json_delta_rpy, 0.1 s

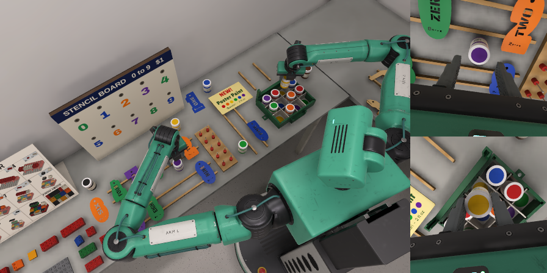R 576 -216 139, 22 -13 -97, -50 -86 0, 40. L 451 389 109, 1 1 -100, 17 -98 0, 55. Base. Camera -45 404 1221, 43 -13 -89, -42 -90 -7

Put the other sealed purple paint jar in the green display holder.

{"right": {"position": {"x": -0.2, "y": 0.4, "z": -13.8}, "grip": 0.31}, "left": {"position": {"x": 0.4, "y": -0.4, "z": -14.2}, "rotation": {"roll": -0.1, "pitch": 0.5, "yaw": 0.0}}}
